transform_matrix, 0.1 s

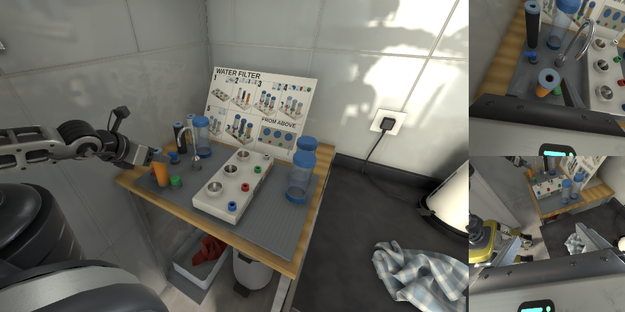R 387 -192 1177, 5 80 -59, 100 0 7, 110. L 322 533 973, 74 15 -65, 21 -98 0, 58. Base. Head 41 35. Camera 107 57 1308, 62 53 -58, 65 -76 0
right matrix: -0.058 0.997 0.047 0.387 0.597 -0.003 0.802 -0.192 0.800 0.075 -0.595 1.177; gripper: 0.110
left matrix: 0.639 0.206 0.741 0.322 0.136 -0.979 0.155 0.533 0.757 0.002 -0.653 0.973; gripper: 0.058
base: 0.000 0.000 0.000
head: 0.707 0.617

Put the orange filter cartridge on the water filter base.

right matrix: -0.058 0.997 0.047 0.387 0.597 -0.003 0.803 -0.192 0.800 0.075 -0.595 1.177
left matrix: 0.638 0.206 0.742 0.323 0.135 -0.979 0.155 0.533 0.758 0.001 -0.652 0.971
